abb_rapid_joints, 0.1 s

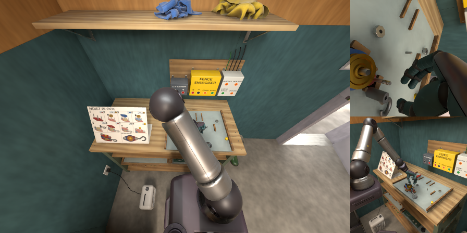R joints -44 50 -33 117 -57 17 80, 461 -16 123, -27 -47 -84, 95 -26 -16, 24, tips 15 27 124, 24 66 125, 6 66 125, -10 40 66, -21 39 60. Torso joints 824. Base. Camera 18 158 864, 63 2 -78, 3 -100 0
MoveAbsJ [-44.0,49.7,-33.1,117.1,-56.7,17.2,79.9], vmax, fine, tool0;
g_MoveTo 23.6;
Set_thumb [15.1,27.3,124.2];
Set_index [24.1,65.9,125.4];
Set_middle [6.5,66.0,125.1];
Set_ring [-9.9,40.2,66.0];
Set_little [-21.5,39.4,59.6];
Set_torso [824.0];
Set_base [0.0,0.0,0.0];

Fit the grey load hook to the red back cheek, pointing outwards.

MoveAbsJ [-20.7,41.6,-16.8,114.8,-41.1,19.3,55.7], vmax, fine, tool0;
g_MoveTo 23.8;
Set_thumb [15.1,27.1,124.2];
Set_index [23.4,66.4,124.8];
Set_ring [-9.9,40.3,66.2];
Set_little [-21.2,39.5,59.0];
Set_base [-0.1,-0.1,0.0];
